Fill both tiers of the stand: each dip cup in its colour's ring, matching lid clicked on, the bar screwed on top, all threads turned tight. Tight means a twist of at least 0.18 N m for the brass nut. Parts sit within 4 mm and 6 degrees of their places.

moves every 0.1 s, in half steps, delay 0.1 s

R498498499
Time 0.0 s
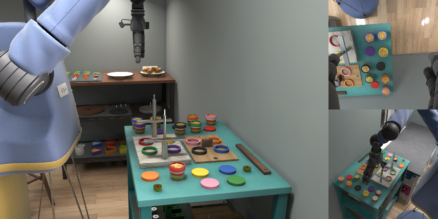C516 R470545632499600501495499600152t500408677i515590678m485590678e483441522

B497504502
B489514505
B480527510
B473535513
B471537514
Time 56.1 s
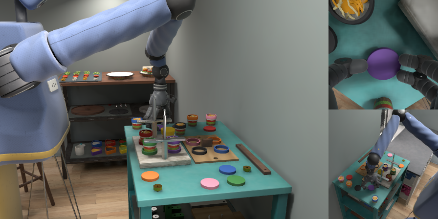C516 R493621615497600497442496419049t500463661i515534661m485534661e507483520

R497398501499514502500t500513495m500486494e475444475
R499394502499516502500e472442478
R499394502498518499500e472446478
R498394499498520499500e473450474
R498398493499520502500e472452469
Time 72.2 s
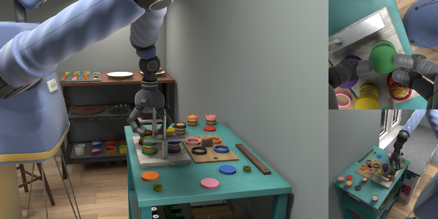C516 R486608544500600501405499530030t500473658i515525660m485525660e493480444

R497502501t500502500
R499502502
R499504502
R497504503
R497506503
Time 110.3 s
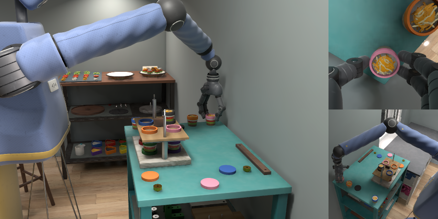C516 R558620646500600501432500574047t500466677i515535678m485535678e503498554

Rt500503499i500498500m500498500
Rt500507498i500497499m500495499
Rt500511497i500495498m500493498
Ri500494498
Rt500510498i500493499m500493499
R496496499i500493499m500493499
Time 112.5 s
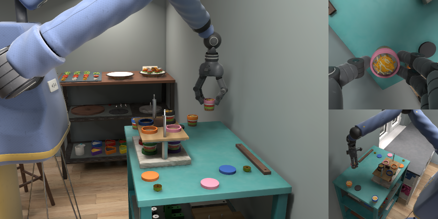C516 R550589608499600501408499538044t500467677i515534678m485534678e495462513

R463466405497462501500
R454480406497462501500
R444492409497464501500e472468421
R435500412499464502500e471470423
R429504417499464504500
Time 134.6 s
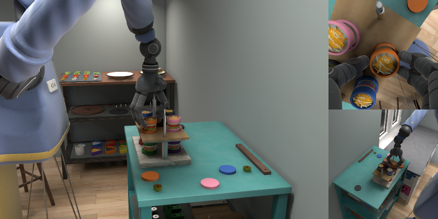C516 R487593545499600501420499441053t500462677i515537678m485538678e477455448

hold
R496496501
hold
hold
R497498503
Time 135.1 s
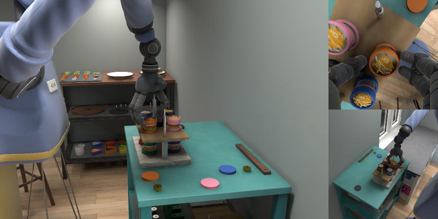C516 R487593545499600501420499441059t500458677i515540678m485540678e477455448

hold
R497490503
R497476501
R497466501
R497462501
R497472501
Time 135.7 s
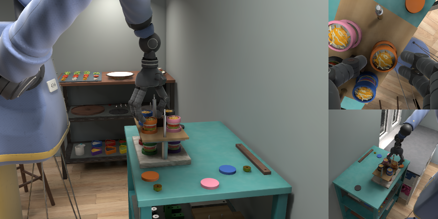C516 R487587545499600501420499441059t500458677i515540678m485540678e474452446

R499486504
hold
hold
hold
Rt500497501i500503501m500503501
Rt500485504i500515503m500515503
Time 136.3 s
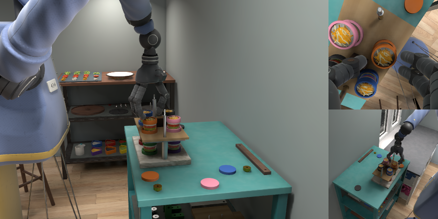C516 R487585545499600501420499441060t500458677i515540678m485540678e473452446

Rt500472504i500527503m500527503
Rt500460500i500540500m500541500
Rt500467497i500536497m500536497
Rm500523496
Rt500488497
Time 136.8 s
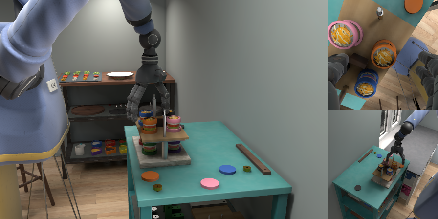C516 R487585545499600501420499441148t500415679i515585680m485585680e473452446

Ri500503499
Rt500497499
R497488501t500509500i500492500m500492500e491494495
R498470499t500513500i500488500m500488500e480486491
R511460487500506500500i500489500m500489500
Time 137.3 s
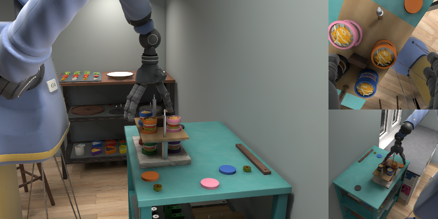C516 R487584545499600501420499441150t500413677i515585679m485585679e471450446

R536464464500516500500t500509499i500490499m500490499
R553476444500526500500t500507500i500490500m500489500
R560490436497534501500t500507500i500489500m500489500e483520450
R557498439497536501500t500506500i500489500m500488500e487520458
R553500444498538499500t500507500i500489500m500489500e491522463
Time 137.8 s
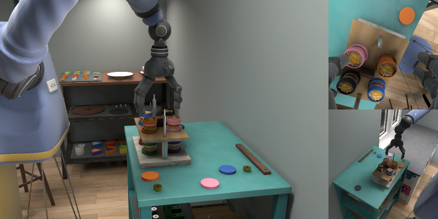C516 R499578532498600501409498459118t500427677i515567678m485567678e465453433

R550504447498538499500t500508500i500489500m500489500e495522465
R549510449498538499500t500508500i500489500m500488500
R546518450498538499500t500509500i500489500m500488500
R543524453498538499500t500509499i500488496m500489495e515552463
R543528455498538499500t500509500i500495500m500495500e522564459
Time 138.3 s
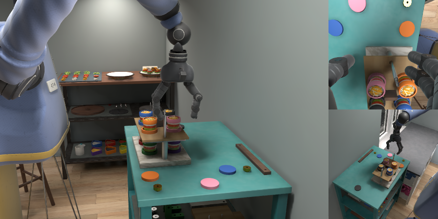C516 R513581518497600501400497493089t500439677i515551678m485549678e466462424

R540532457498536499500t500509500i500495496m500496497
R536538462498536499500t500509499
R533544465498538499500t500501500i500498499m500499499
R532548467498538499500t500503500i500497499m500497498
R533552465500538500500t500504497i500501500m500501500
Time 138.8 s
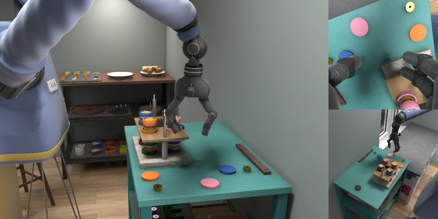C516 R523592506496600502404496528072t500449676i515544675m485544675e470474417

R531558466500538500500t500505500i500498499m500498500e511544480
R531560466500536500500t500502499i500501500m500502500e512542483
R531562466500536500500t500502500i500499500m500499499e515560475
R533560465501536498500t500506499i500497500m500497499e517576470
R530556468501530498500t500501500i500500499m500499500e513570473
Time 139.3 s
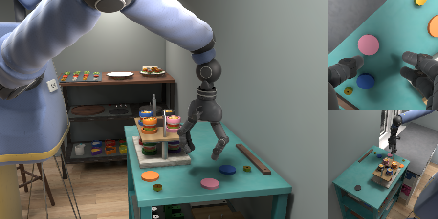C516 R533609497496600503420495559066t500454675i515542674m485542674e474488411

R524542474501522498500t500503500i500498499m500498500
R513524487499512497500t500498497i500503500m500503500
R503508497
Rt500498498
R497496503500500500500i500501500m500501500
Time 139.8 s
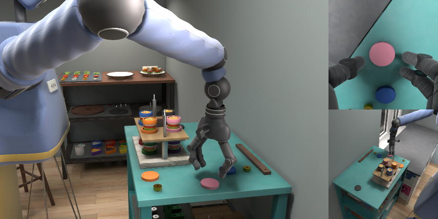C516 R538617492497600504429495570065t500455672i515543674m485543674e475494409

R497496501
hold
R497506501
R497518501
R500530500
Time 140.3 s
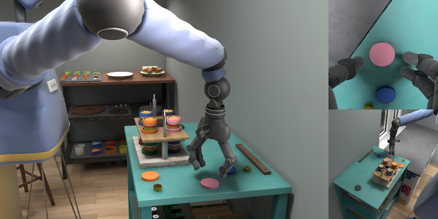C516 R537619492497600504429495570066t500455672i515544674m485543674e475495409

R500536500
R499532502e510540491
R497522501e506544487
R497514501t500505493i500495492m500495492e503530491
R497510501t500505492
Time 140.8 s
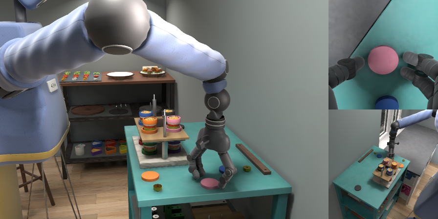C516 R538627491497600504429495570066t500455672i515543673m485543673e478503408

R497508503500500500500t500505493i500496493m500496493
R497508501t500502496i500496492m500496492
R499508502i500495494m500495494
R499508502t500501498i500495496m500495496
R497506501i500495499m500501500
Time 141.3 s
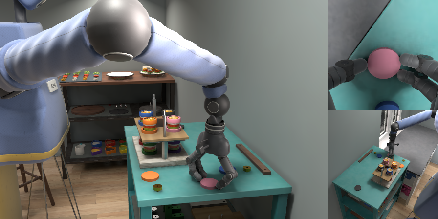C516 R538630491497600504429495570051t500461662i515534661m485535661e478504408

Rt500501503i500499500m500499500
Rt500507502i500496498m500495498
R497502503t500513500i500493497m500491497
Rt500515498i500491497m500490497
Rt500515497i500489496m500488496
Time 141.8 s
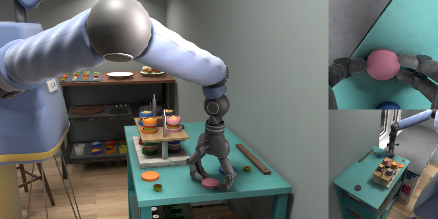C516 R538630491497600503429496570050t500462663i515533660m485534661e478504408

Rt500515494
Rm500487495
Rt500514494
R497494503
R497476503
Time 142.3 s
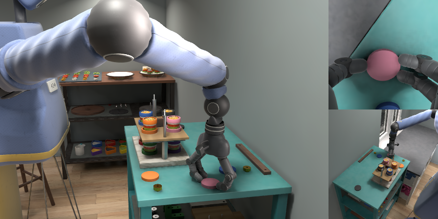C516 R538630491497600504429495570049t500463662i515533660m485534661e478505408

R495450509
R487426519
R480412533e491460508
R477408543502502501500e493454515
R477406549e494454517
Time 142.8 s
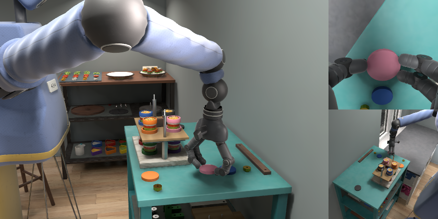C516 R535614496497600504429495570049t500463662i515533661m485535661e475495409

R475408549e495458520
R473408548e495458520
R475408549e495456521
R472410552501502503500e494450525
R470414557e488430536
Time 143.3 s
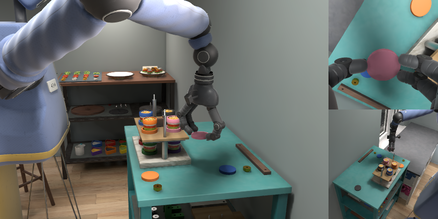C516 R529590509497600505430494571049t500463662i515533661m485535661e473482415

R467430567e492434542
R460456579500502500500e507458542
R455484588e523482544
R454500592e531490546
R452508591502500501500e534496548
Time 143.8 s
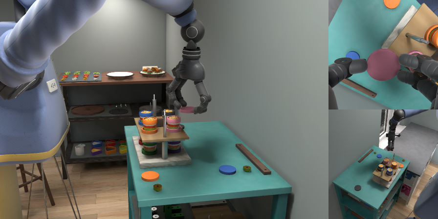C516 R519578529497600506431494572049t500463662i515533661m485535661e476470429

R453508588e533498547
R461506571502502501500e527500539
R471504554e520502528
R483502532e513504513
hold
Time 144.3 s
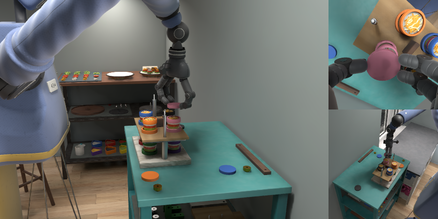C516 R509580548497600506432494573049t500463662i515533661m485535661e483468440

hold
R497498501502500501500
hold
R497508503501500503500
R497526503504498506500
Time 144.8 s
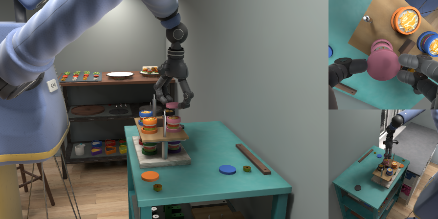C516 R509580548496600507432492573049t500463662i515533661m485535661e483469439

R499538502504498506500
R500542500503500503500
R497536501e512522496
R495528502
R497514503t500513496i500488495m500486494
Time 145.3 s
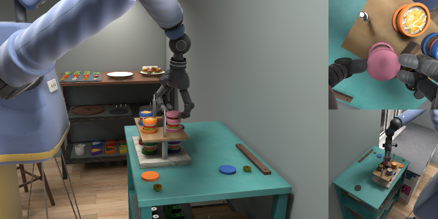C516 R509590548493599510432488572049t500463662i515533661m485535661e487475438

hold
hold
hold
R497496501t500507499i500494498m500493498
R497494501t500499500i500499500m500499500
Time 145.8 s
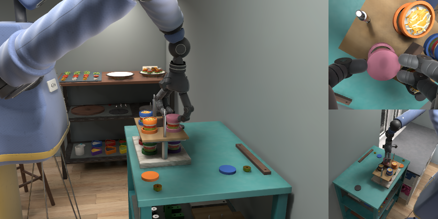C516 R509592548493599510432488572049t500463662i515533661m485535661e487476438

R497490501t500499501i500502500m500502503
R497486501t500497504i500503502m500503505
R499478504495500496500t500497506i500504505m500504507
R498472506492500493500t500500504i500496499m500496497
R497478508492500493500t500515493i500488497m500488494
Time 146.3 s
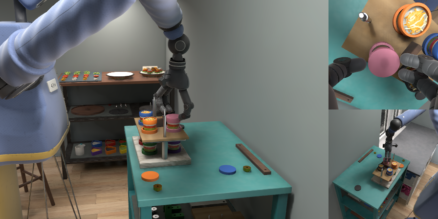C516 R509588548495600507431492572056t500459667i515536664m485537666e486472440

R499488504491500495500m500489494
R499496502491500495500m500492498
R497500501494500494500t500502497m500495499
Ri500498500
R497500501498500499500t500501500i500500499m500500499
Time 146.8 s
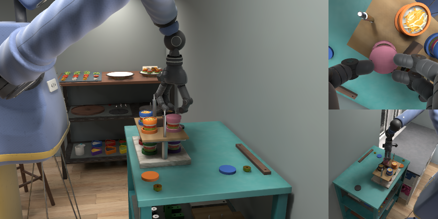C516 R509587548500600501431499573029t500473658i515525660m485524660e487469445

R499502502i500499500m500499500
R499504504
R497504503
R497504501
R497504501
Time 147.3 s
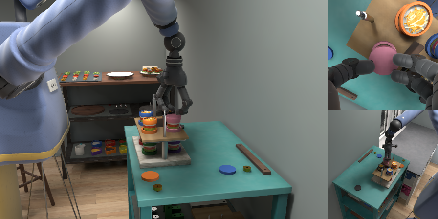C516 R509588549500600501431499573027t500475659i515524660m485524660e487470446

R497506501
R497512503
R497516503e504508499
R497518501
R497520501m500501500
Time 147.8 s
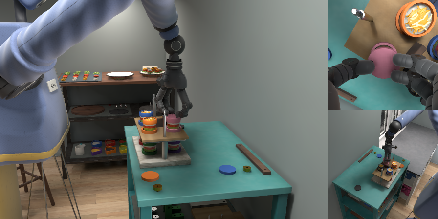C516 R509591549500600501431499573027t500474658i515524659m485523659e488470446

R497528501m500501501
R499532502
Rt500501501m500500501
R498530499t500504500i500498501m500498501
R498530499t500507499i500495500m500495500
